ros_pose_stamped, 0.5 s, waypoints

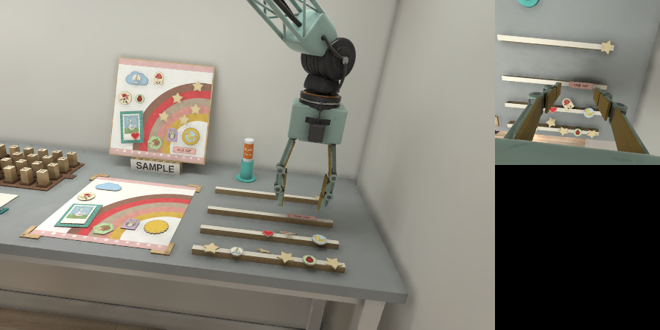R 542 -806 75, -1 2 -100, -7 -100 -2, 88. Camera -198 -687 464, 92 3 -39, 6 -99 8
pose: {position: {x: 0.5419, y: -0.8065, z: 0.0749}, orientation: {x: -0.999, y: 0.035, z: 0.005, w: 0.009}}
gripper: {position: 0.0882}

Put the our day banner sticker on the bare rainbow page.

pose: {position: {x: 0.5478, y: -0.8163, z: 0.0603}, orientation: {x: -1.000, y: 0.011, z: -0.001, w: -0.002}}
